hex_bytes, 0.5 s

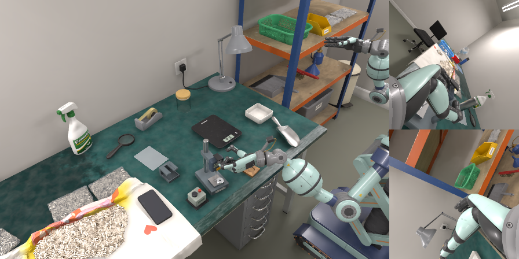R 643 696 1431, -100 -4 -7, -8 26 96, 96, tips 15 -12 123, 21 106 124, 4 106 125, -13 107 122. L 74 890 881, -81 5 58, 57 -12 81, 26, tips 16 -18 106, 17 -75 107, 6 -44 74, -10 -40 66. Camera 1072, -2 65 76, 100 4 0

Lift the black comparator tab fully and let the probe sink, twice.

80080080080080080000080080080080080080080080080080080080066E73B6FF8AD6387CFBC98008008007F17CD80E800800800800800800
